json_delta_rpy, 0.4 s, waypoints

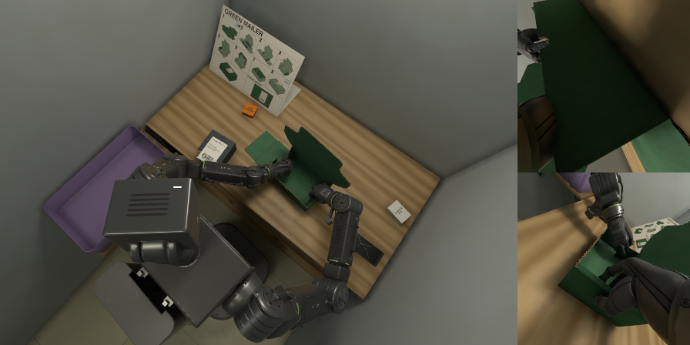R 494 -121 71, 1 3 -100, 9 100 3, 9, tips 12 28 103, 23 49 104, 1 51 104, -9 36 48, -18 34 44. L 534 75 55, 80 36 -47, -39 92 4, 0, tips 10 -32 103, 15 -42 104, 5 -42 105, -8 -36 47, -18 -35 43. Base. Camera 131 -141 1223, 23 22 -95, 70 -72 1

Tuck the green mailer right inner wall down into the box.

{"right": {"position": {"x": -0.4, "y": 0.2, "z": 0.7}, "rotation": {"roll": 7.3, "pitch": -0.4, "yaw": -0.2}, "grip": 0.00, "thumb": {"thumb_x": 6.6, "thumb_y": 36.8, "thumb_z": -22.9}, "index": {"index_x": -6.5, "index_y": -19.1, "index_z": -9.7}, "middle": {"middle_x": 3.5, "middle_y": -14.9, "middle_z": -7.2}, "ring": {"ring_x": -0.3, "ring_y": 0.4, "ring_z": -0.5}, "little": {"little_x": -0.4, "little_y": 1.0, "little_z": -1.5}}, "left": {"position": {"x": 3.1, "y": 2.5, "z": -4.8}, "rotation": {"roll": -0.3, "pitch": -3.3, "yaw": 0.8}, "thumb": {"thumb_x": 5.6, "thumb_y": -28.4, "thumb_z": -14.8}, "index": {"index_x": 1.9, "index_y": 12.7, "index_z": -6.0}, "middle": {"middle_x": -0.9, "middle_y": 13.5, "middle_z": -8.5}, "ring": {"ring_x": -0.6, "ring_y": 0.3, "ring_z": 0.2}, "little": {"little_x": 0.5, "little_y": 0.8, "little_z": 0.7}}, "base": {"forward": -0.1, "left": 0.0, "turn_left": 0.0}}
